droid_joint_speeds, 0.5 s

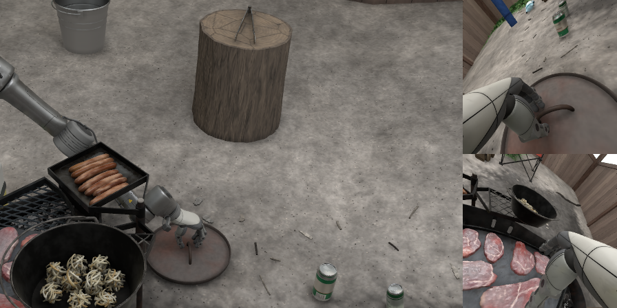R joints 91 68 -63 116 -105 85 -111, 556 -160 555, 0 0 -100, 100 0 0, 104, tips 9 -10 133, 25 112 135, 7 113 135, -11 113 131. L joints 29 35 -28 46 8 -55 79, 669 583 48, 0 0 -100, -51 -86 0, 33, tips 15 -27 134, 25 -76 135, 6 -77 135, -11 -76 131. Torso joints 134. Camera 1663 -603 1572, -47 65 -59, 76 64 9

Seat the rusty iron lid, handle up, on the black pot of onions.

[0.00, 0.00, 0.00, 0.00, 0.00, 0.00, 0.00, 0.00, 0.000, 0.000, 0.000, 0.000, 0.000, 0.000, 0.000, 0.000, 0.000, 0.000, 0.000, 0.000, 0.01, -0.02, -0.01, -0.07, -0.01, 0.05, 0.01, 0.79, 0.001, -0.004, 0.002, 0.000, 0.007, -0.001, 0.000, 0.007, -0.001, 0.000, 0.004, 0.000, 0.000]
